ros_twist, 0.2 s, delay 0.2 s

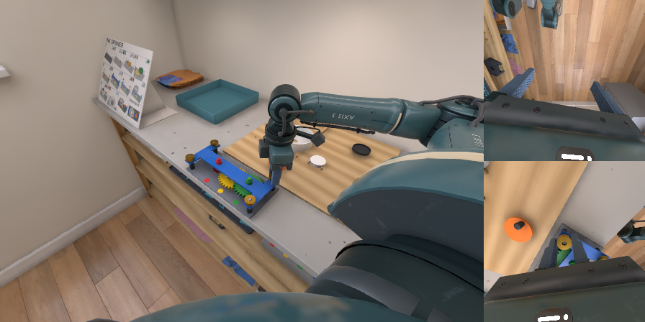R 352 -342 63, -1 -1 -100, -83 55 0, 27. L 289 269 150, 0 0 -100, 0 100 0, 110. Base. Head -36 42. Camera 97 -49 456, 60 -44 -67, -59 -81 0

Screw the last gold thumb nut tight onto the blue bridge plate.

right_twist: {linear: {x: 0.000, y: 0.000, z: 0.000}, angular: {x: 0.00, y: 0.00, z: 0.00}}
right_gripper: {position: 0.042}
left_twist: {linear: {x: 0.000, y: 0.000, z: 0.000}, angular: {x: 0.00, y: 0.00, z: 0.00}}
left_gripper: {position: 0.110}
cmd_vel: {linear: {x: 0.000, y: 0.000}, angular: {z: 0.00}}
head: {pan: 0.00, tilt: 0.00}
